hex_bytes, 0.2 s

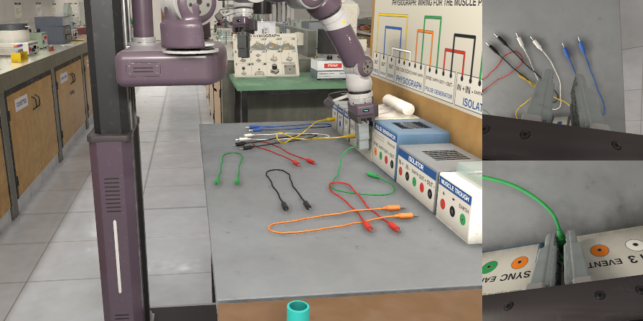R 344 390 1519, 11 99 1, -10 0 100, 11. L 8 170 1940, 0 98 -19, 35 18 92, 24. Base. Camera 1217, 0 28 96, 100 1 0

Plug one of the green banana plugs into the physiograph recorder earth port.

8078027FE80A7F8805BEE800800800800800800BED800800800
